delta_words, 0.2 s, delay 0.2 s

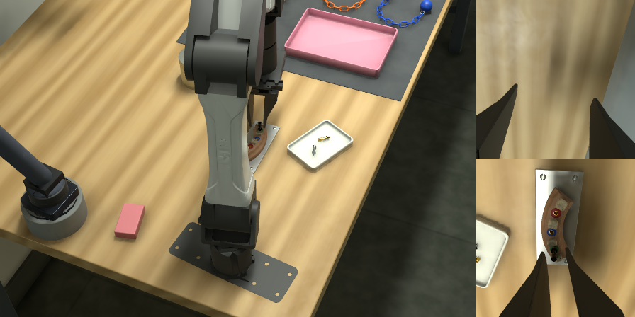R -16 978 948, 0 100 0, -99 0 17, 21. L -409 918 1283, 3 100 1, -86 2 51, 75. Camera 1029, -4 75 66, 100 5 0

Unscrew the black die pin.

R down 3 away 3 tipnear 1 cw 48 L right 0
